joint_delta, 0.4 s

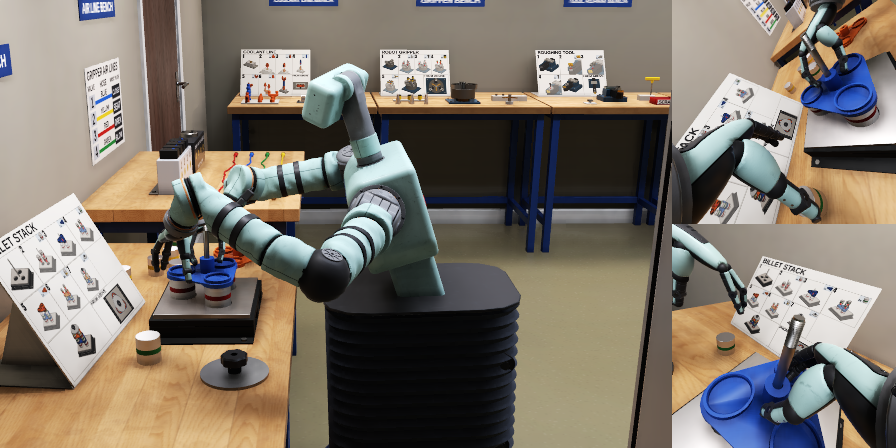R joints 93 25 -58 111 74 -98 131, 477 148 138, -8 50 -86, 99 14 -1, 41, tips 13 12 105, 18 66 105, 3 66 105. L joints 43 85 -1 109 129 -91 13, 515 327 172, 0 0 -100, -68 73 0, 81, tips 13 10 103, 18 -89 104, 3 -90 105. Torso joints 116. Base. Camera 225 1801 707, -2 -96 -28, -100 2 0

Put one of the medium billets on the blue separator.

R504597564517615505345506t500495500i500505500m500505500 L502501500500502499501500 T499 B500500500
